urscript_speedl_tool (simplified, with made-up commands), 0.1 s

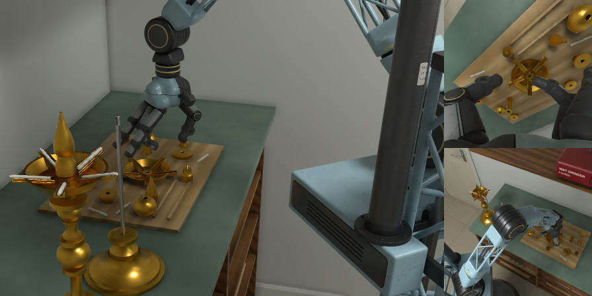R -116 641 1389, 0 100 -1, -81 0 -59, 59, tips 0 -42 166, 30 124 157, 0 40 168, -30 125 157. Base. Camera 756, 1 43 90, 100 -3 0

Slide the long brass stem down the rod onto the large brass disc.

speedl(in_tool([-0.238, -0.041, 0.018, 0.00, 0.00, 0.00]), a=5)
rq_move(155)
set_thumb([0.000, 0.000, 0.000])
set_index([0.000, 0.000, 0.000])
set_middle([0.000, 0.000, 0.000])
set_ring([0.000, 0.000, 0.000])
set_base([0.000, 0.000, 0.00])
